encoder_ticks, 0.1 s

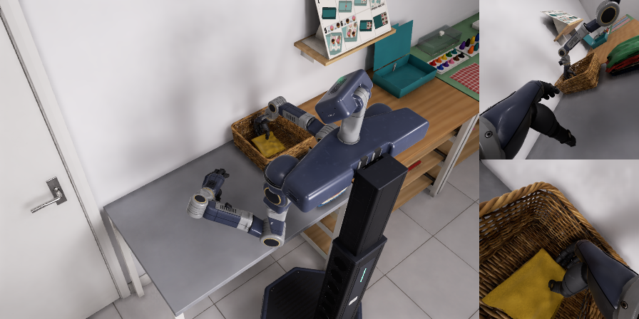R joints 7 51 -22 35 19 -59 -3, 665 -185 845, -21 -3 -98, 97 14 -21, 40, tips 15 19 125, 21 74 125, 4 74 125, -12 75 122, -28 77 110. L joints 12 9 34 102 66 -108 -76, 406 234 985, 28 -42 -86, -50 71 -50, 96, tips 15 9 124, 21 -103 125, 4 -103 126, -12 -104 122, -27 -100 104. Torso joints 668. Base. Camera -580 861 2389, 56 -40 -73, -59 -81 0
2130,2627,1793,2449,2260,1376,2013,40,15,19,125,21,74,125,4,74,125,-12,75,122,-28,77,110,2182,2152,2430,3207,2802,819,1186,96,15,9,124,21,-103,125,4,-103,126,-12,-104,122,-27,-100,104,668,0,0,2048

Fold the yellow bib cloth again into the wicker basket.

2148,2615,1782,2519,2260,1339,2025,40,15,19,125,21,74,125,4,74,125,-12,75,122,-27,76,110,2183,2152,2430,3207,2802,819,1186,96,15,9,124,21,-103,125,4,-103,126,-12,-103,122,-28,-102,104,668,0,0,2048
